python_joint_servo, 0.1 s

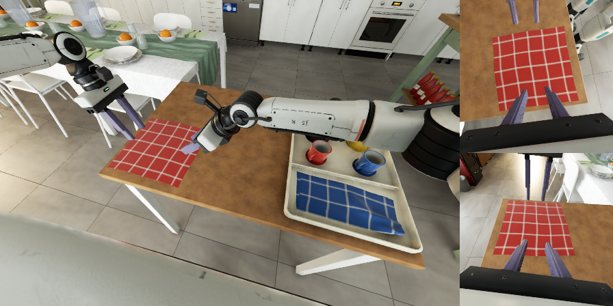R joints 86 1 -102 78 -88 35 -5, 468 231 63, 11 67 -73, 99 -17 -1, 47. L joints 103 67 -114 75 114 -79 -90, 478 438 62, -1 -27 -96, -100 5 0, 47. Torso joints 318. Base. Head 14 52. Camera 143 19 480, 60 15 -78, 25 -97 0
right.servo_j([1.501, 0.012, -1.776, 1.360, -1.528, 0.604, -0.081])
right.gripper.move(0.047)
left.servo_j([1.791, 1.171, -1.991, 1.313, 1.985, -1.375, -1.564])
left.gripper.move(0.047)
torso.move(0.318)
base.move(0.000, 0.000, 0.000)
head.move(0.249, 0.901)

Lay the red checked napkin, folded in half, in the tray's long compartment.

right.servo_j([1.482, -0.024, -1.770, 1.309, -1.539, 0.576, -0.091])
left.servo_j([1.781, 1.157, -1.984, 1.249, 1.980, -1.395, -1.606])
torso.move(0.317)
